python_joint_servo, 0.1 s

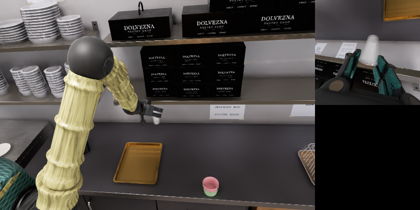R joints 165 21 -10 127 46 25 -50, 706 -460 386, 69 -32 -65, 43 90 0, 46. Torso joints 750. Camera -302 -681 1110, 82 17 -55, 14 -99 -9
arm.servo_j([2.883, 0.361, -0.173, 2.216, 0.801, 0.445, -0.872])
arm.gripper.move(0.046)
torso.move(0.750)

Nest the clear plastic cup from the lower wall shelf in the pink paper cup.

arm.servo_j([2.830, 0.389, -0.197, 2.231, 0.818, 0.569, -0.784])
arm.gripper.move(0.042)
torso.move(0.751)
